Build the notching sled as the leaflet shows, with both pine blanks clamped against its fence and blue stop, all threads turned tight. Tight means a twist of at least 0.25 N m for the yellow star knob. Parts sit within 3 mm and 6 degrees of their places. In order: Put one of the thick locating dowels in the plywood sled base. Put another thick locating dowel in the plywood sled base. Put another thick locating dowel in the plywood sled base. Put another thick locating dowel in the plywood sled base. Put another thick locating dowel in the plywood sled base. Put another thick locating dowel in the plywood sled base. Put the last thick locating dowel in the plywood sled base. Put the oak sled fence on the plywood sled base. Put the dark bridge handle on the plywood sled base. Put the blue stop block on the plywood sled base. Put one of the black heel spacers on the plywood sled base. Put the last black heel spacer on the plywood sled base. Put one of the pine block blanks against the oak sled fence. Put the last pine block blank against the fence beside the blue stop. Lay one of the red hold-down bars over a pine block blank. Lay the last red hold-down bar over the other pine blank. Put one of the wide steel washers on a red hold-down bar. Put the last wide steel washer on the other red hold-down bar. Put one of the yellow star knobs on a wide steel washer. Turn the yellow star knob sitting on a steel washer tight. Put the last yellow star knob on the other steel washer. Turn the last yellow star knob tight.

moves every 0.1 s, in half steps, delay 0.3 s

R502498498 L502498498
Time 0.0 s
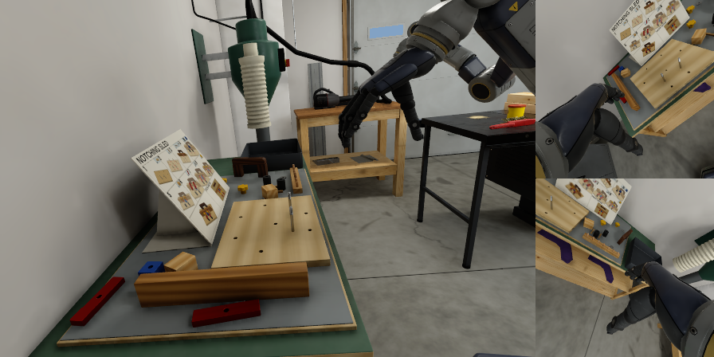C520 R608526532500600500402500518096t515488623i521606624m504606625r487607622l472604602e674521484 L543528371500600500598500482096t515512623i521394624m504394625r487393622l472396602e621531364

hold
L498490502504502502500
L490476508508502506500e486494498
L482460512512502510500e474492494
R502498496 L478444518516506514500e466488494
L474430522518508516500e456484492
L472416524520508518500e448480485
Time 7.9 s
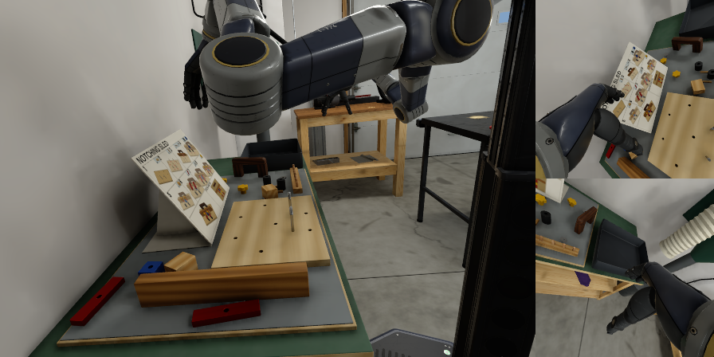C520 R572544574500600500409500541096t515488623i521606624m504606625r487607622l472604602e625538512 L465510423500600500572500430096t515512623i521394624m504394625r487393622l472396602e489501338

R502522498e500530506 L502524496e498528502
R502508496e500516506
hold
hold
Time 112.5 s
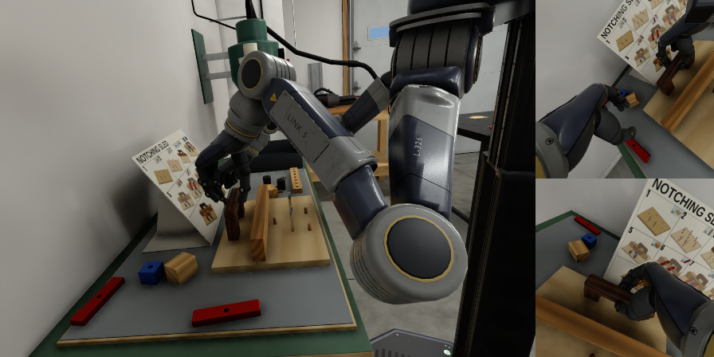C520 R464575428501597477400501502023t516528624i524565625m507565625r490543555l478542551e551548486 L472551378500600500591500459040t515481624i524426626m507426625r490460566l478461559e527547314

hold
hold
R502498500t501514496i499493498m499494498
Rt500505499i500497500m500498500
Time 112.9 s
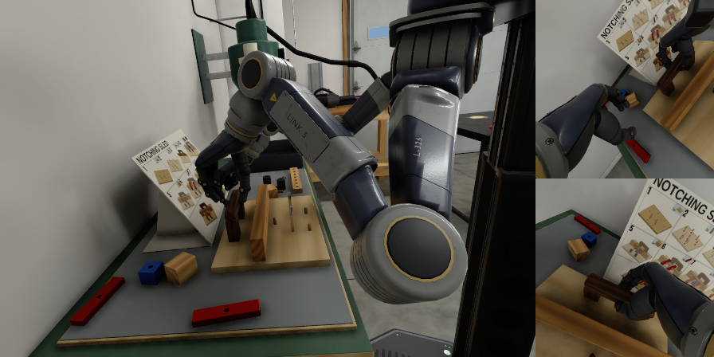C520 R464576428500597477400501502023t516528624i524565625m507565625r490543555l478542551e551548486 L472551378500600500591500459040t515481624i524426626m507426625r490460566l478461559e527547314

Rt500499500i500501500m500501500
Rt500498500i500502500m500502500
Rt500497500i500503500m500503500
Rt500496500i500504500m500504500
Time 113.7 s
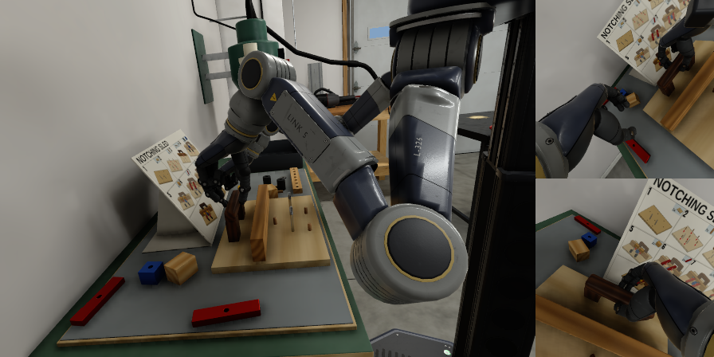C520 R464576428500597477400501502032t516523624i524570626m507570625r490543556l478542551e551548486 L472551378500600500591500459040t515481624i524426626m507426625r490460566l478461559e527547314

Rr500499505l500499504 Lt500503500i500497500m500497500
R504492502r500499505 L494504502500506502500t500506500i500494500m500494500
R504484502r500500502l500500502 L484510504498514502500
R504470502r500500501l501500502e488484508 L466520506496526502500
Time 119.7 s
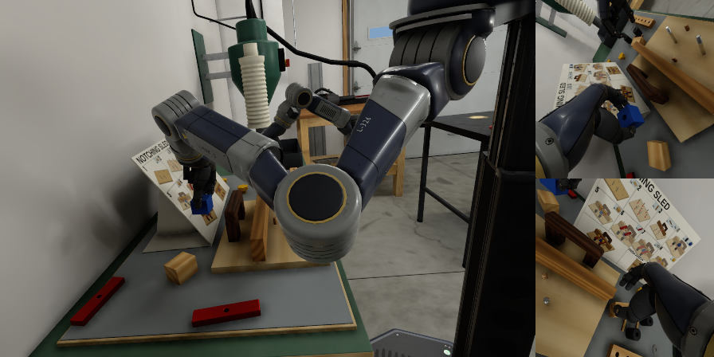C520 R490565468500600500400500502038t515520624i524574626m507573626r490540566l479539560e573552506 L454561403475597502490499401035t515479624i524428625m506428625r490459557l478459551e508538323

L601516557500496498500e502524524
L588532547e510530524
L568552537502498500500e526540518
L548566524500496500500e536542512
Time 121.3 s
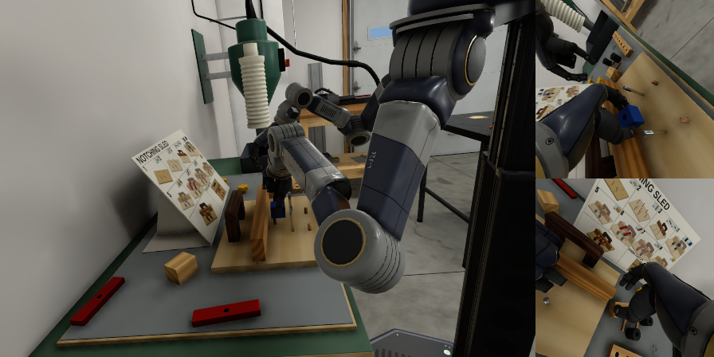C520 R490565468500600500400500502038t515520624i524574626m507573626r490540566l479539560e573552506 L495582427476597501496500400035t515478624i523428625m506428625r490458556l478458551e521555329

hold
L502500500
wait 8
L498500500
L494502500498500498500
L492502500
L492502500500500498500
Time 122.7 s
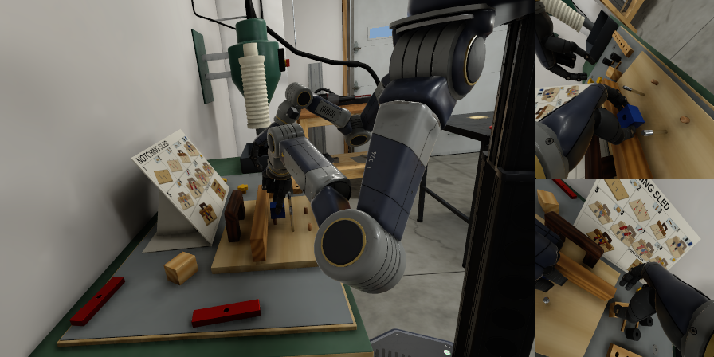C520 R490565468500600500400500502038t515520624i524574626m507573626r490540566l479539560e573552506 L495582427476597501496500400035t515478624i523428625m506428625r490458556l478458551e521555329

L492504500
L496504500t500487498m500506499r500499499
L500504500
L502506500
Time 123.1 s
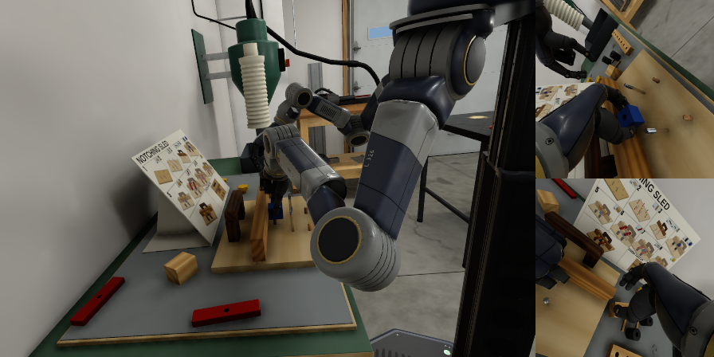C520 R490565468500600500400500502038t515520624i524574626m507573626r490540566l479539560e573552506 L493583427477597500496500400035t515478624i523428625m506428625r490458556l478458551e519555330

L502506500
L502508500
L502510498
L502510498
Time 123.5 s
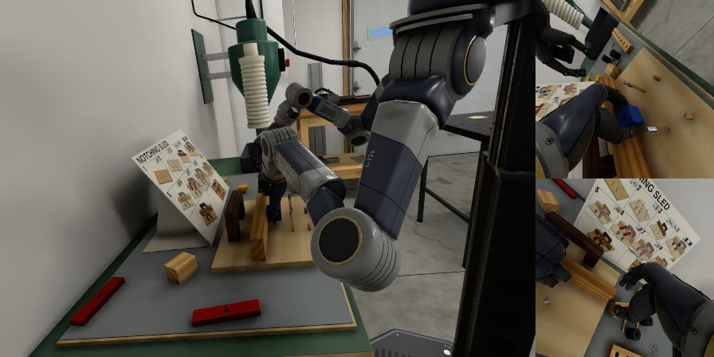C520 R490565468500600500400500502038t515520624i524574626m507573626r490540566l479539560e573552506 L492584427477597501496500400035t515479624i523428625m507428626r490457555l478458550e520555330

L502510500
L502510500
L502508498
L502506498
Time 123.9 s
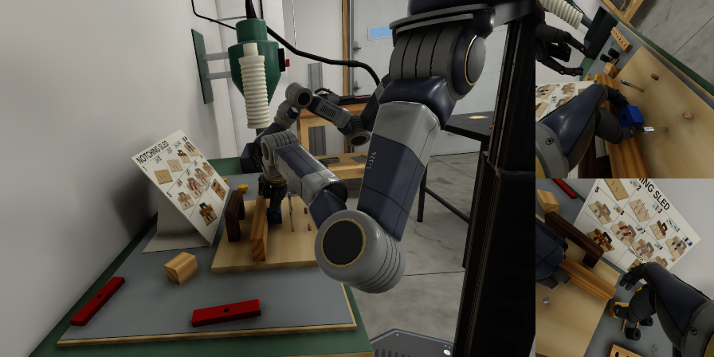C520 R490565468500600500400500502038t515520624i524574626m507573626r490540566l479539560e573552506 L492586427477597501496500400035t515478624i523428626m507428626r490457555l478458550e521556329

hold
hold
Lt501489498i500506499m500505499
Lt500495499i500503499m500502499
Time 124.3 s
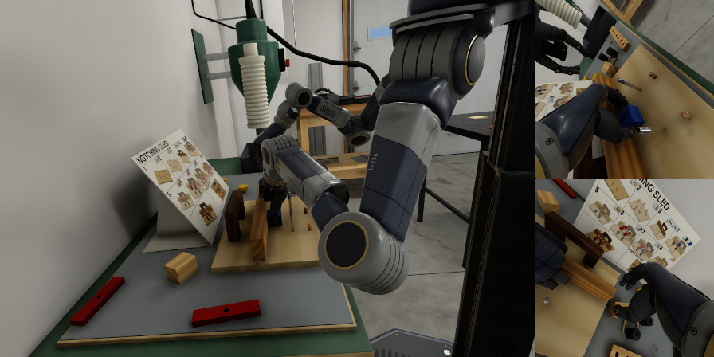C520 R490565468500600500400500502038t515520624i524574626m507573626r490540566l479539560e573552506 L492588427477597501496500400035t515478624i523428626m507428626r490457555l478458550e522557329

Lt500501500i500499500m500499500
Lt500502500i500498500m500498500
Lt500503500i500497500m500497500
Lt500504500i500496500m500496500
Lt500505500i500495500m500495500r500501504l500501503
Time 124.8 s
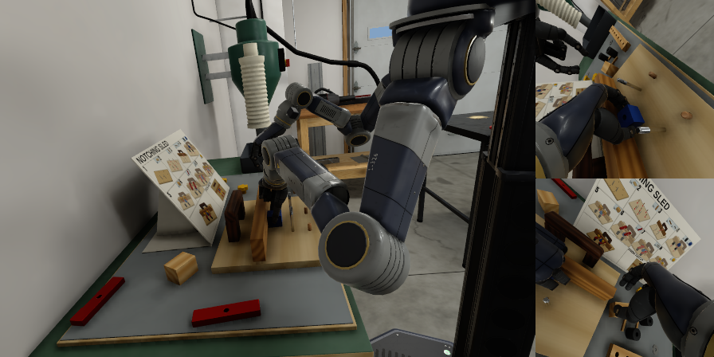C520 R490565468500600500400500502038t515520624i524574626m507573626r490540566l479539560e573552506 L492588427477597501496500400037t515479624i524427625m507427626r490457555l478458550e522557329

Li500497500m500497500
Lr500502507l501502506
Lr500501504l500501503
Rt500498500i500502500m500502500
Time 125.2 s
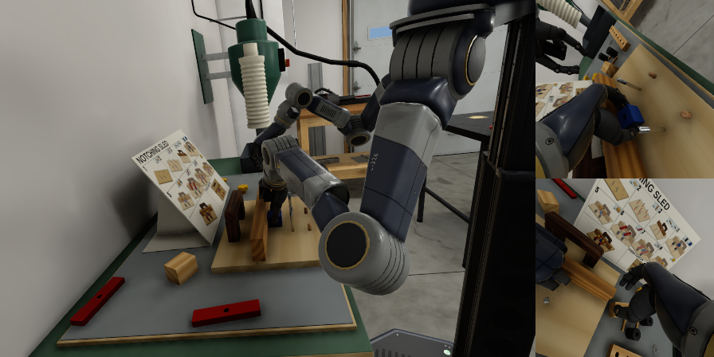C520 R490565468500600500400500502038t515520624i524574626m507573626r490540566l479539560e573552506 L492588427477597501496500400046t515483625i524423626m507422626r490457556l478459551e522557329

R502502508500494500500t500497500m500503500 L502494500r500500502l500500502
R500506520500486500500i500502500 L502486500
R500512540500476500500 L502474500r500500502
R497518558500464500500 L502460500500500498500r500500502l500500502
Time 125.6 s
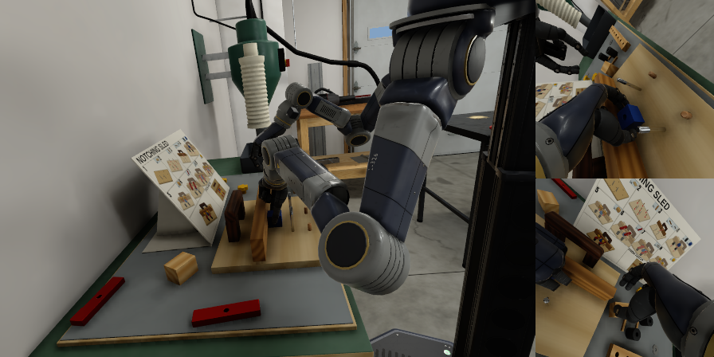C520 R490565468500600500400500502039t515520624i524574626m507573626r490540566l479539560e573552506 L492588427477597501496500400049t515485624i524421626m507421626r490459562l478460556e522557329

R495526576500452498500 L500444494500494496500
R495530590500442500500 L496432488500486494500l501500501
R493530596500440502500 L488432470500478490500
R493530596500440500500 L478438450500472486500
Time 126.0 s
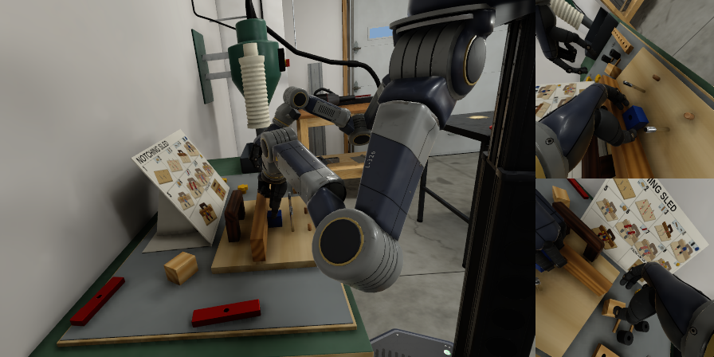C520 R490568476500600500401500484044t515517624i524576626m507576626r490540566l479539560e579552509 L492583427478598501496500400049t515485624i524421626m507421626r490459565l478460558e519555330

R493530592500440500500 L471456428502466484500
R495530584500442502500 L463476410504462484500e538496454
R497530568500454502500 L465488410504466484500
R498528550500466500500 L469496418502472486500
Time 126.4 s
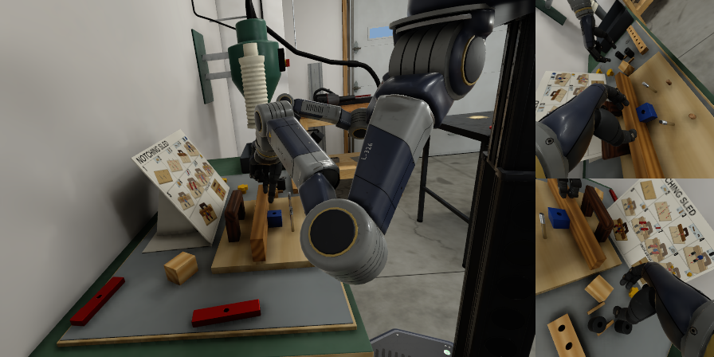C520 R488575497501600500418501442044t515517624i524576626m507576626r490540566l479539560e580546514 L489568420486599498512500401049t515485624i524421626m507421626r490459566l479460559e516551328

R500524530502480500500 L477500440502478490500
R500516514502492502500 L486500462502486494500
R502508504 L494500482500494498500
L500498494
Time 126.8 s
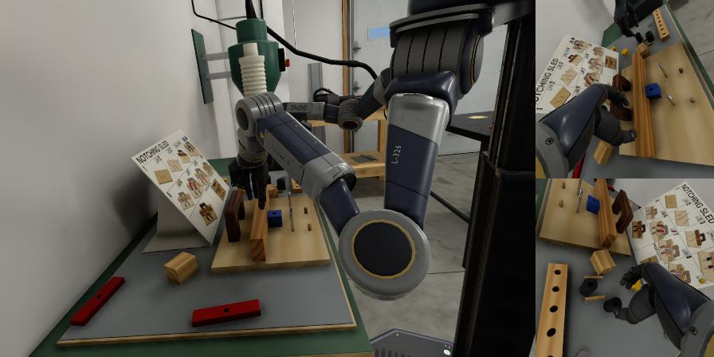C520 R486582513501600499444500417044t515517624i524576626m507576626r490540566l479539560e571538516 L482565401498600499537500407049t515485624i524421626m507421626r490459566l479460559e525551319

hold
hold
hold
hold
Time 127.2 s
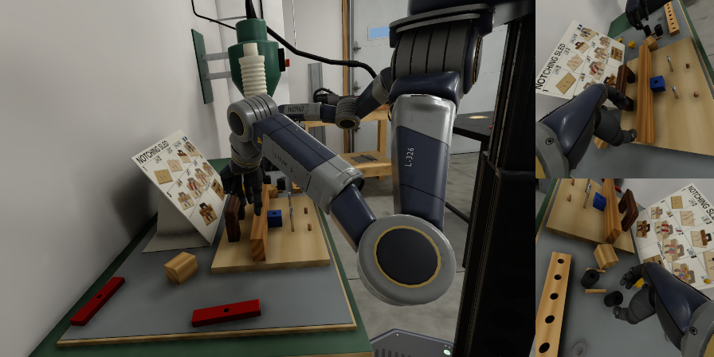C520 R486584515500600500447500415044t515517624i524576626m507576626r490540566l479539560e569537516 L480565396501600500543500410049t515485624i524421626m507421626r490459566l479460559e529552318

hold
R502500498
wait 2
R502504498500498500500
R502510498
R502520498
R502528498t500501500i500499500m500499500
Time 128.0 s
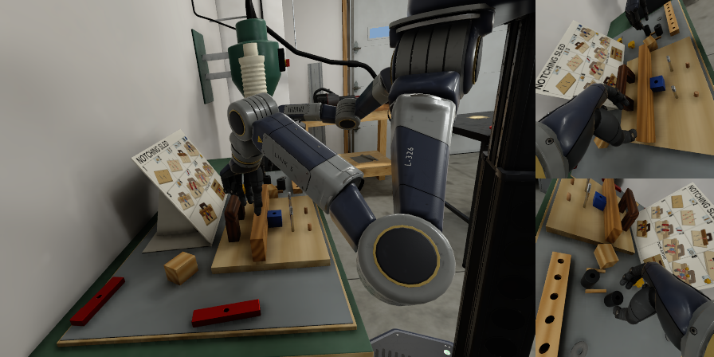C520 R486584515500600500447500415044t515517624i524576626m507576626r490540566l479539560e569537516 L480565396500600500543500410049t515485624i524421626m507421626r490459566l479460559e528552318

R502524498t501506499i499496499m500497499l500500499
R502514500t500504500i500495500m500496500l499500500
R502506500t500505500i500494500m500495500l499500500
Rm500495500l500500501
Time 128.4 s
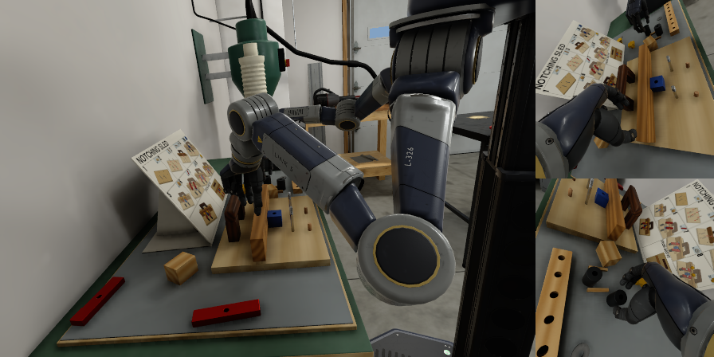C520 R486589514500600500448500415044t515517624i524576626m507576626r490540566l479539560e569539514 L480565396500600500543500410049t515485624i524421626m507421626r490459566l479460559e528552318

R502500498t500503500i500494500m500495500l501500500
Rt500504500i500494500m500495500
Ri500494500m500495500
Rt500499500i500499500m500495500
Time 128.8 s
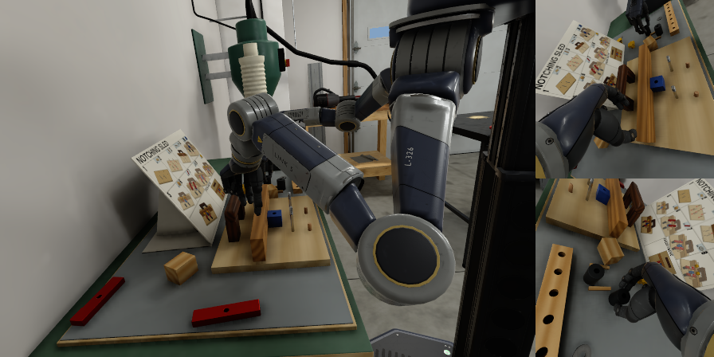C520 R486591514500600500447500415032t515523624i524569626m507570625r490540566l478539560e569539514 L480565396500600500543500410049t515485624i524421626m507421626r490459566l479460559e528552318

Rt500503499i499498499m500499499
Rt501508498i499496498m500498498r500500498l500500498
Rt501510498m500499499r500500497
R502496500i500496499m500498499l501500497
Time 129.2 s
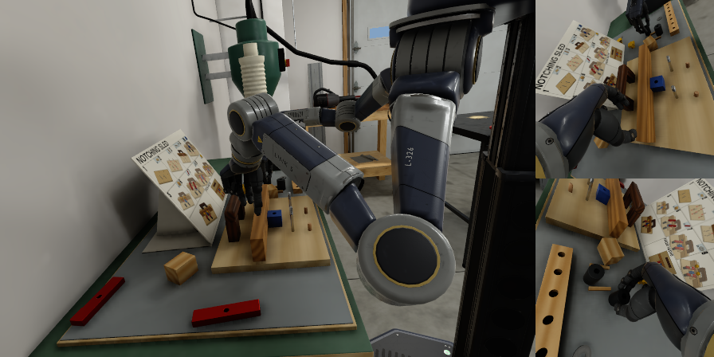C520 R486591514500600500448500415027t515523625i524565626m507565626r490540566l479539560e569539514 L480565396500600500543500410049t515485624i524421626m507421626r490459566l479460559e528552318

R504490498m500497499r500500497
R504478496i499495499r500500497l501501497e500488508
R506460486500496500500
R508438474500492500500r500500497l500500498
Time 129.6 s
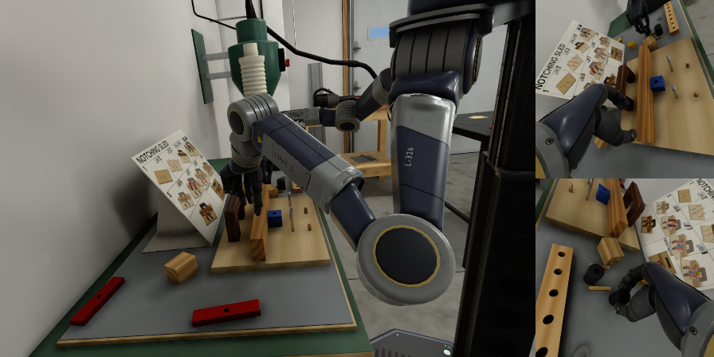C520 R486591514500600500448500415025t515525624i524565625m507566625r490540563l479539557e569539514 L480565396500600500543500410049t515485624i524421626m507421626r490459566l479460559e528552318

R514416456500486500500l500500498
R519404440500480500500t500509498r500501497l500500498
R523410426498478500500i499494499m499496499l500501498e494480510
R525422414498478500500t501511498
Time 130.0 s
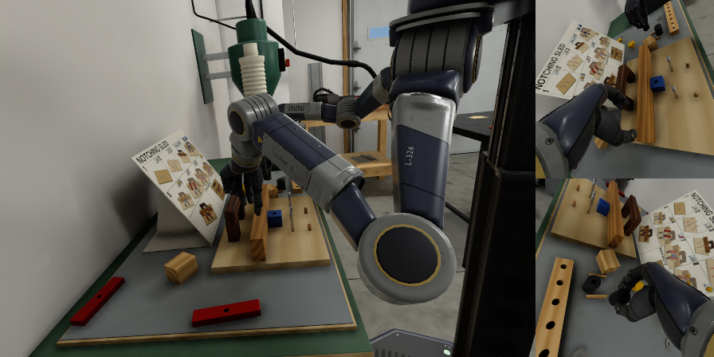C520 R487580510500600500451500413025t515525624i524565625m507566625r491540560l479540554e570537516 L480565396500600500543499410049t515485624i524421626m507421626r490459566l479460559e529552318

R531446400500478498500m500495499r499501499l500501499
R533468388500476498500i499493498r499501499l500501499
R535486380498476500500
R537494374498476500500e484518480
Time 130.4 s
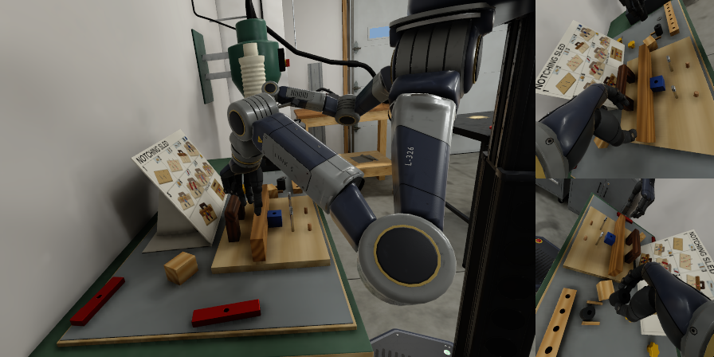C520 R492562493500600500467500406025t515526624i524565626m506566625r491541557l479541552e570534518 L480565396500600500543500410049t515485624i524421626m507421626r490459566l479460559e529552318

R537498372498476498500r500501499e478512478
R537498374498478500500e470512472
R537498374498478500500e464510466
R537502376500476500500e460506462
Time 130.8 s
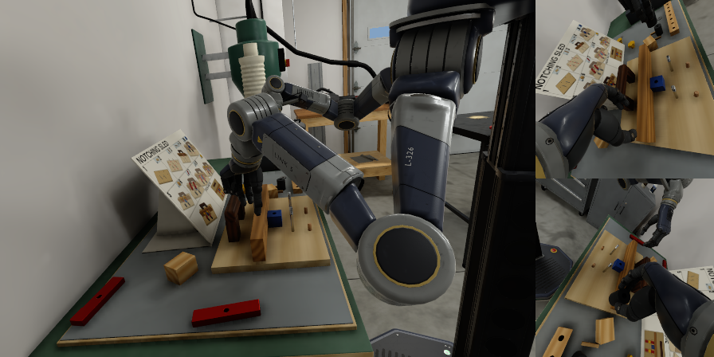C520 R500559466500600500485500401025t515525624i524564626m507566625r490542557l478541551e567538514 L480565396500600500543500410049t515485624i524421626m507421626r490459566l479460559e528552318

R535510380500476500500e460506458
R535524388498478500500e464512454
R531546402498478500500e474520456 L502500500
R527564418498480500500
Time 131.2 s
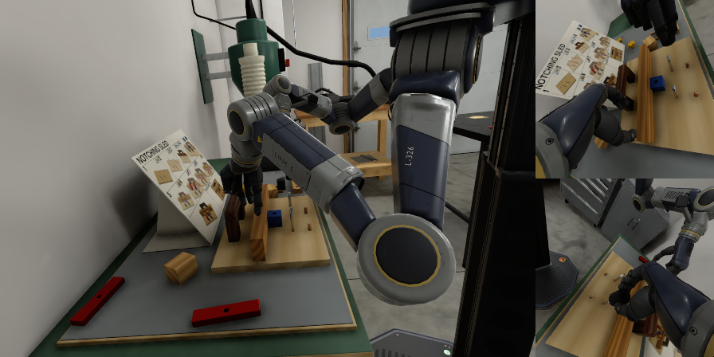C520 R508559438500600501503501400025t515525624i524564626m507565625r490542556l478542551e560540507 L480565396500600500543500410049t515485624i524421626m507421626r490459566l479460559e528552318

R519568442498484500500
R512562464500490502500
R508544484500494502500
R506524496
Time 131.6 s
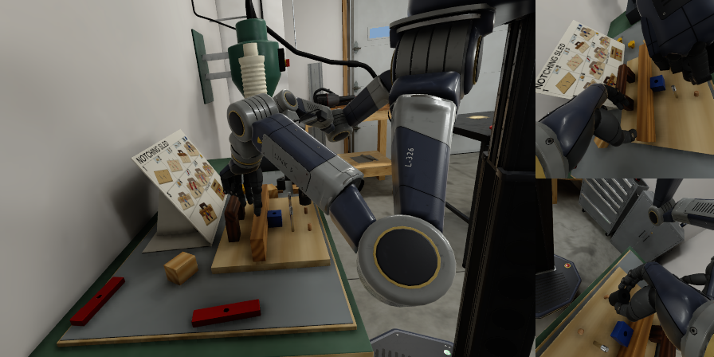C520 R514571417501600500519500402025t515525624i524564626m507565625r490542556l478542551e553544497 L480565396500600500543500410049t515485624i524421626m507421626r490459566l479460559e528552318

R502510500
hold
hold
hold
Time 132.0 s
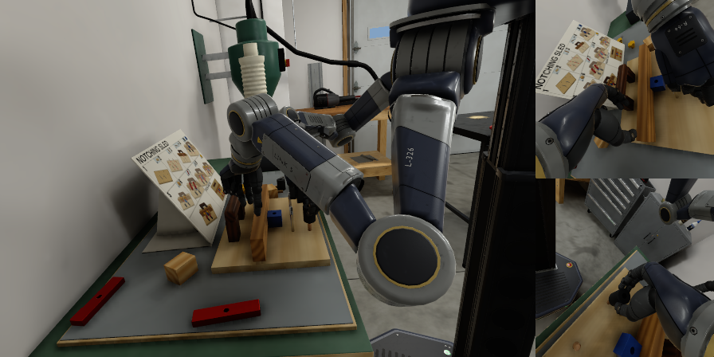C520 R515579413500600500523500403025t515525624i524564626m507565625r490542556l478542551e554548493 L480565396500600500543500410049t515485624i524421626m507421626r490459566l479460559e528552318

hold
R504498502
hold
hold
R502498502
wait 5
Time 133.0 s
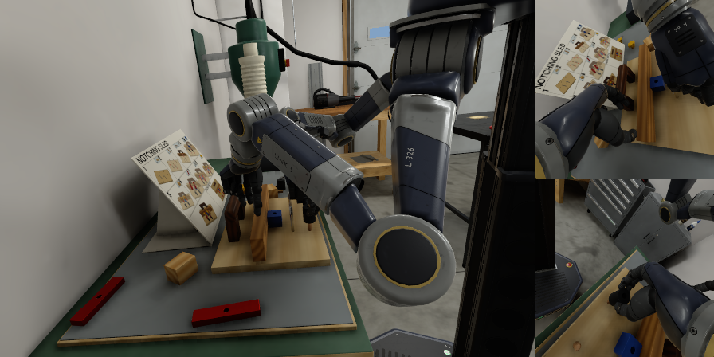C520 R515579414500600500523500403025t515525624i524564626m507565625r490542556l478542551e555548493 L480565396500600500543500410049t515485624i524421626m507421626r490459566l479460559e528552318

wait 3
R504504502
R504508504498500500500
R504508504
R502506502
R502506502
R502506500
R502506500
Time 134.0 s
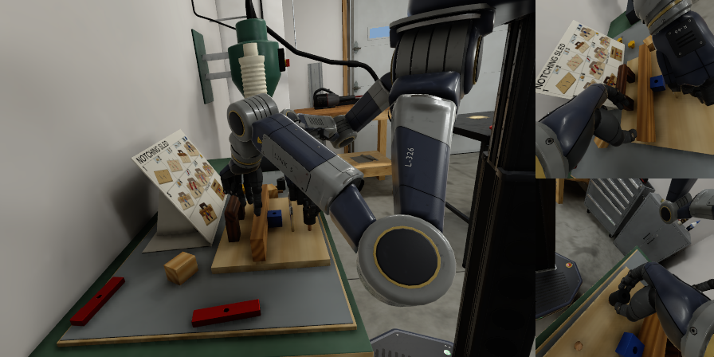C520 R515581414501600499523499403025t515525624i524564626m507565625r490542556l478542551e556549493 L480565396500600500543500410049t515485624i524421626m507421626r490459566l479460559e528552318

R504508500
R504510502
R502510502
R502510502
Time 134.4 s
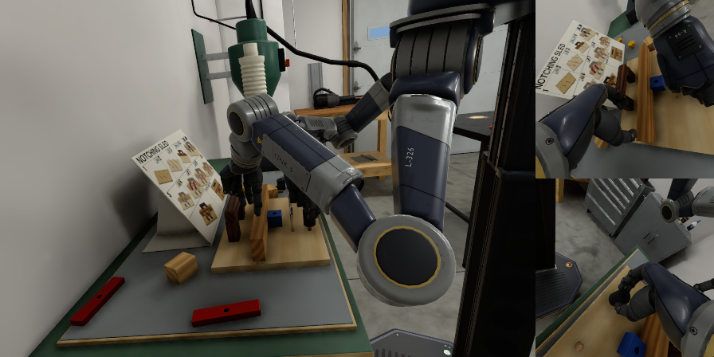C520 R515582414500600499523499403025t515525624i524564626m507565625r490542556l478542551e556549493 L480565396500600500543500410049t515485624i524421626m507421626r490459566l479460559e528552318

R502510500
R502510500
Rt502512497m499495498r500501500
hold
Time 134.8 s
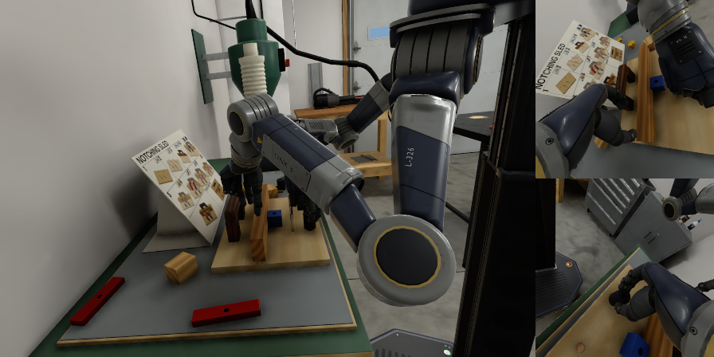C520 R515585414501600499523499403025t515525624i524564626m507565625r490542556l478542551e557551493 L480565396500600500543500410049t515485624i524421626m507421626r490459566l479460559e528552318

hold
hold
Rt501507499i500496499m500497499
Rt500501500i500499500m500499500
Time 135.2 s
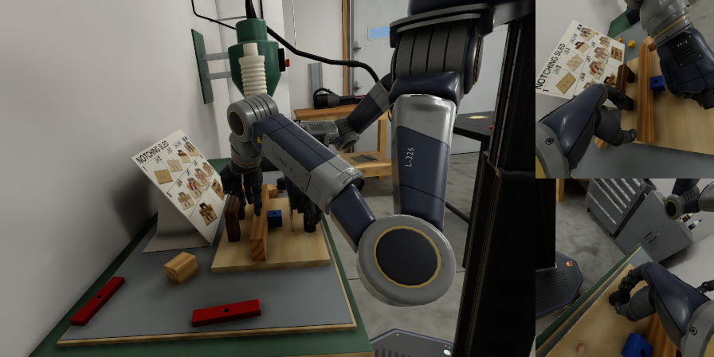C520 R515586414500600499523499403024t515526624i524565626m506565625r490543556l478542551e558551492 L480565396500600500543500410049t515485624i524421626m507421626r490459566l479460559e528552318

Rt500499500i500501500m500501500
Rt500498500i500503500m500503500
Rt500497500i500504500m500504500
Rt500494500i500508500m500507500r500499501l500499501
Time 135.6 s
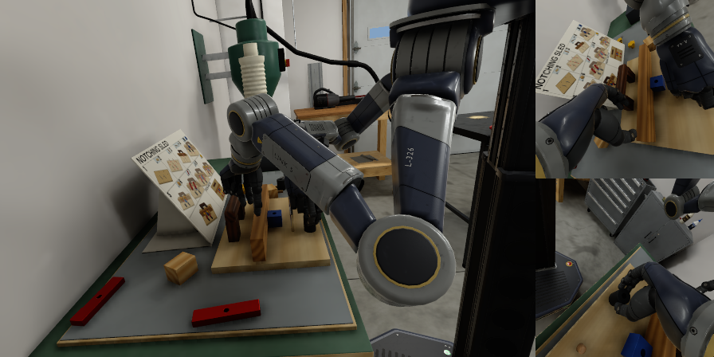C520 R515586414500600499523499403026t515524624i524565626m506565625r490543556l478542551e558551492 L480565396500600500543500410049t515485624i524421626m507421626r490459566l479460559e528552318

Ri500508500m500507500r500500503l500499504
Rt500497500r500499504l500499503
Rr500497505l501499506
Rm501501500r500497504
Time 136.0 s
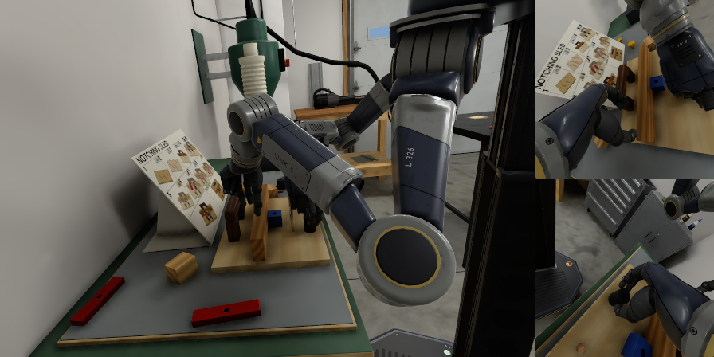C520 R515586414500600499523499403037t515520624i524572626m506571625r490543557l478541552e558551492 L480565396500600500543500410049t515485624i524421626m507421626r490459566l479460559e528552318

Rr500498504
R504490502l500500502e494490506
R502478502r500500502
R502464504
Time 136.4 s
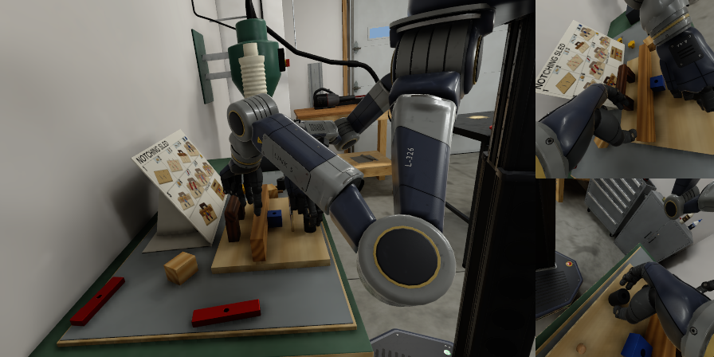C520 R515586414500600499523499403042t515518624i524575626m506575625r490540563l479540558e558551492 L480565396500600500543500410049t515485624i524421626m507421626r490459566l479460559e528552318

R502454512r500501501
R498448530500504500500r500501501
R493450554500506500500t500499500i500501500m500501500
R489462582500506500500
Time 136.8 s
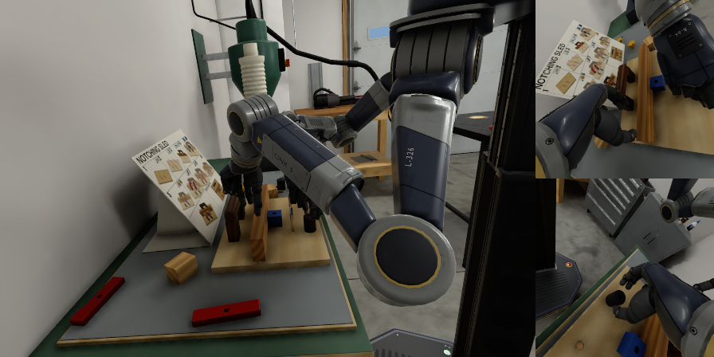C520 R515580415500600499523499403042t515518624i524575626m507575625r490540565l479540559e556549494 L480565396500600500543500410049t515485624i524421626m507421626r490459566l479460559e528552318

R485476604500508500500
R483490616500510500500e538490546
R481498622502510500500e538486544
R481500624502510500500e536486538
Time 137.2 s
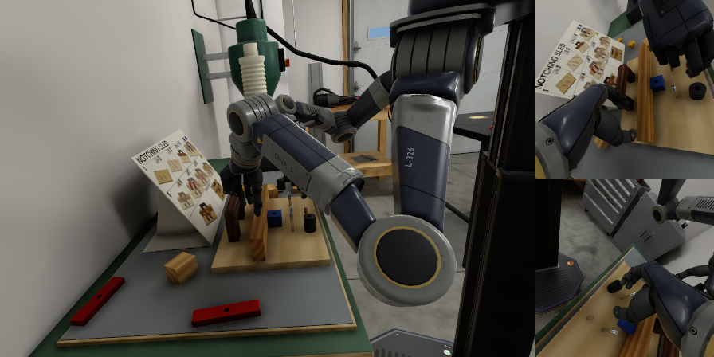C520 R512571429500600499518499402044t515518624i524576626m507576625r490540566l479540559e558546499 L480565396500600500543500410049t515485624i524421626m507421626r490459566l479460559e528552318

R483500624500510500500e530486534
R483498624500510500500e524482530
R481500624502510500500e516478526
R481502622502510500500e508474524
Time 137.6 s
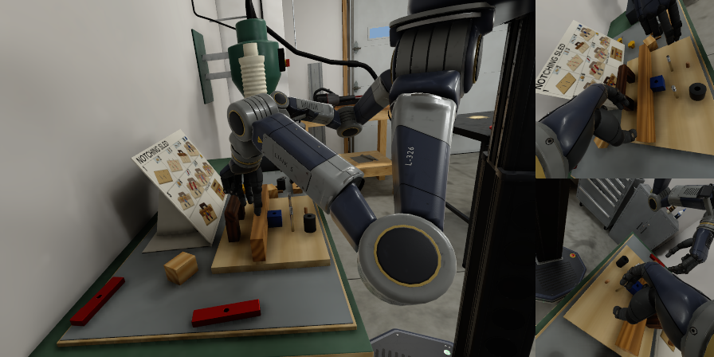C520 R508571456500600499510499401044t515517624i524576626m507576625r490540566l479540559e567544509 L480565396500600500543500410049t515485624i524421626m507421626r490459566l479460559e529552318

R483510616502510500500e504474520
R485526602502508500500e500480512
R487540584502508500500e496488506
R491548560502506500500
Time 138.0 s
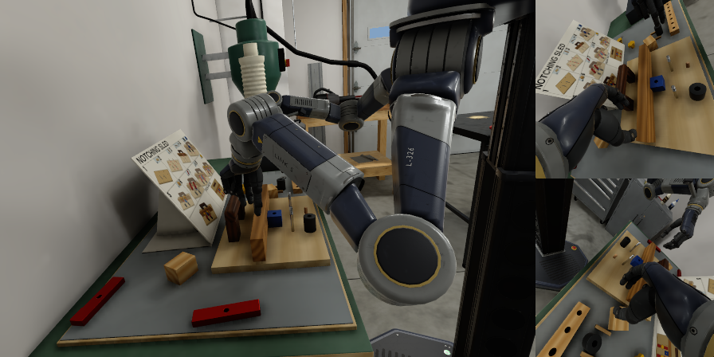C520 R503571484500600499503499400044t515517624i524576626m507576625r490540566l479540559e572539515 L480565396500600500543500410049t515485624i524421626m507421626r490459566l479460559e529552318

R496546536502504500500
R500532516
R502518506
hold
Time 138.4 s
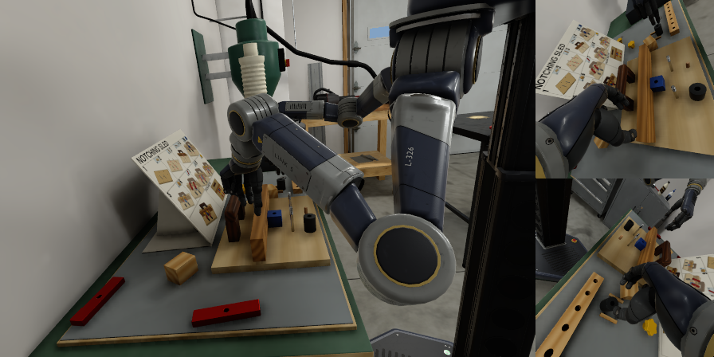C520 R500580501500600499497499400044t515517624i524576626m507576625r490540566l479540559e571537517 L480565396500600500543500410049t515485624i524421626m507421626r490459566l479460559e529552318

hold
hold
hold
hold
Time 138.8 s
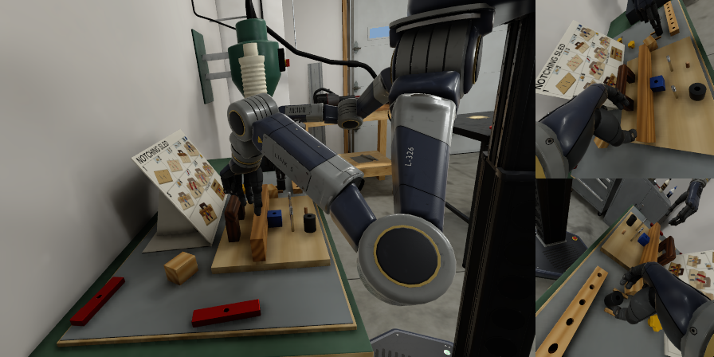C520 R500584502500600500497500400044t515517624i524576626m507576625r490540566l479540559e571538516 L480565396500600500543500410049t515485624i524421626m507421626r490459566l479460559e529552318

R500498498
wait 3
R502504498
R502512498
R502522498
R500528498t500503500i500497500m500497500
